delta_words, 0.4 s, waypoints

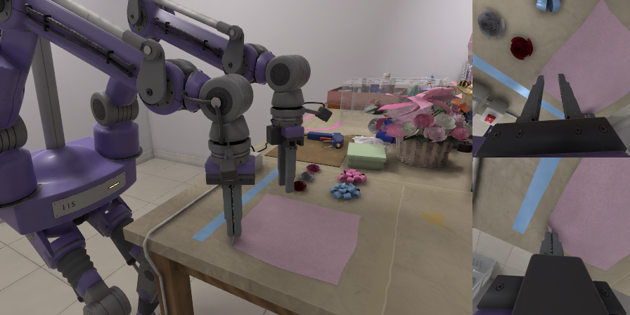R -15 302 445, 1 100 0, 99 -1 -10, 2. L 101 278 580, 0 100 -1, 25 -1 -97, 28. Camera 1068, -1 34 94, 100 4 0

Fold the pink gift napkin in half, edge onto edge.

R right 0 close 2 L left 33 down 3 away 35 tipaway 0
